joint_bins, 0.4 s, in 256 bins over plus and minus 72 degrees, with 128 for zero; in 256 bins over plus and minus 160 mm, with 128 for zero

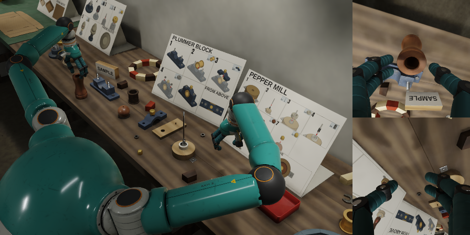R joints 120 68 -74 98 106 -75 -94, 560 -110 118, 16 32 -93, -88 47 0, 44, tips 0 -31 146, 12 30 147, -12 30 147. L joints 127 115 -96 66 -78 95 80, 398 685 130, 8 2 -100, -21 98 0, 57, tips 0 38 146, 12 -36 146, -12 -37 146. Torso joints 379. Base. Camera -212 -753 930, 52 63 -58, 76 -65 -1

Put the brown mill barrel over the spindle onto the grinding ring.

128 128 128 128 128 128 128 88 128 128 128 128 128 128 128 128 128 124 129 124 131 132 120 128 97 128 124 128 128 132 128 128 132 128 128 128 128 128
